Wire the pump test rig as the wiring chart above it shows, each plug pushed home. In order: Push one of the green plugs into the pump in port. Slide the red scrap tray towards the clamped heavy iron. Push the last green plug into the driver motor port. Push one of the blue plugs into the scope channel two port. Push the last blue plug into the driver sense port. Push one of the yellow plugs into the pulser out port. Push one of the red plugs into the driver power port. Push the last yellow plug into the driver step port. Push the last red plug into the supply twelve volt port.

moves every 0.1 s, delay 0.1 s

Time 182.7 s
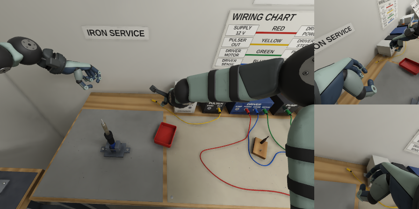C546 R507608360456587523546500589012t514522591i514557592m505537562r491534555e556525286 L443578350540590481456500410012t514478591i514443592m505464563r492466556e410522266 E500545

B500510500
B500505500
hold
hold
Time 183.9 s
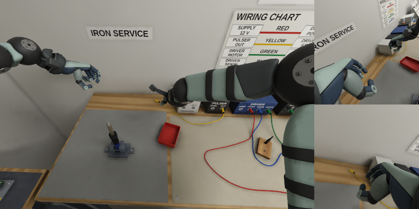C546 R507609364456587523548500588012t514522591i514557592m505537562r491534555e554528289 L443578350539590481457500410012t514478591i514443592m505464563r492466556e409522266 E500545

R501521537501506500500
R500528538501507500500
R500531535501507500500
R501533529500506500500
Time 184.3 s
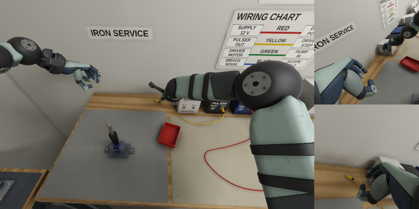C546 R507621380459587527555500583012t514522591i514557592m505537562r491534555e546541297 L443578350539590481457500410012t514478591i514443592m505464563r492466556e409522266 E500545

R501533524500504501500
R501529518501502501500
R501522511501501500500
R501512505
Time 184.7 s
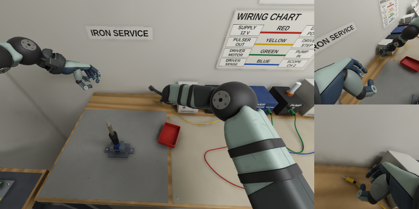C546 R507633388459587529559500581012t514522591i514557592m505537562r491534555e541555302 L443578350539590481457500410012t514478591i514443592m505464563r492466556e409521265 E500545

hold
hold
hold
R492505506
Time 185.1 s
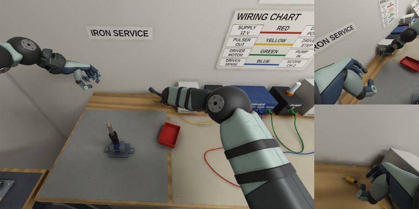C546 R507634389460587529559500581012t514522591i514557592m505537562r491534555e541556303 L443578350539590481457500410012t514478591i514443592m505464563r492466556e409522266 E500545

R484513513500499500500
R483518513
R488517509
R494513504
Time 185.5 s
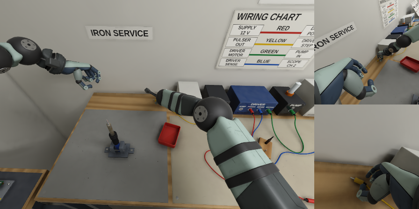C546 R501641394459587529558500581012t514522591i514557592m505537562r491534555e534568303 L443578350539590481457500410012t514478591i514443592m505464563r492466556e410522265 E500545

R498510500
R501505499501500500500
hold
hold
